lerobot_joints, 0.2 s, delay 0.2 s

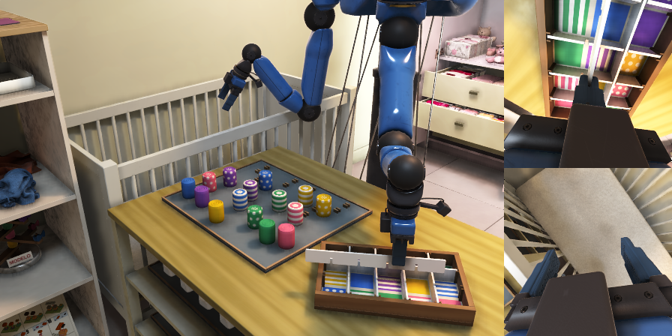R joints 29 -1 143 0 -111 -18, 405 -395 945, 46 -25 -85, -23 -96 16, 94. L joints 53 39 72 -2 -111 -91, 418 668 865, -2 2 -100, -61 -79 0, 3. Torso joints 606. Base. Camera 1108 1369 1555, -38 -82 -43, -90 43 -3
{"right_j1.pos": 28.9, "right_j2.pos": -0.8, "right_j3.pos": 143.2, "right_j4.pos": 0.1, "right_j5.pos": -111.1, "right_j6.pos": -17.7, "right_grip.pos": 100, "left_j1.pos": 52.7, "left_j2.pos": 38.5, "left_j3.pos": 72.4, "left_j4.pos": -1.6, "left_j5.pos": -110.9, "left_j6.pos": -91.0, "left_grip.pos": 3, "t1.pos": 606.0, "forward.pos": 0.0, "left.pos": 0.0, "turn_left.pos": 0.0}

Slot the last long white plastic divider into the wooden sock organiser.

{"right_j1.pos": 29.0, "right_j2.pos": -0.8, "right_j3.pos": 143.1, "right_j4.pos": 0.1, "right_j5.pos": -111.0, "right_j6.pos": -17.8, "right_grip.pos": 100, "left_j1.pos": 57.0, "left_j2.pos": 40.1, "left_j3.pos": 67.7, "left_j4.pos": -1.7, "left_j5.pos": -107.7, "left_j6.pos": -94.3, "left_grip.pos": 0, "t1.pos": 606.0, "forward.pos": -0.1, "left.pos": 0.1, "turn_left.pos": 0.0}
